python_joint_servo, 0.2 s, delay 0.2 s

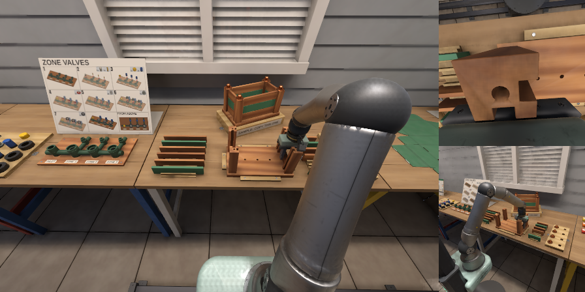R joints 21 27 4 104 -2 50 -15, 519 -155 874, 0 0 -100, 1 100 0, 30. Torso joints 432. Base. Camera 14 151 1446, 71 1 -71, 1 -100 0
arm.servo_j([0.364, 0.474, 0.067, 1.807, -0.043, 0.867, -0.270])
arm.gripper.move(0.030)
torso.move(0.432)
base.move(0.000, 0.000, 0.000)

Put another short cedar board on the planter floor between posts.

arm.servo_j([0.364, 0.439, 0.060, 1.779, -0.034, 0.928, -0.248])
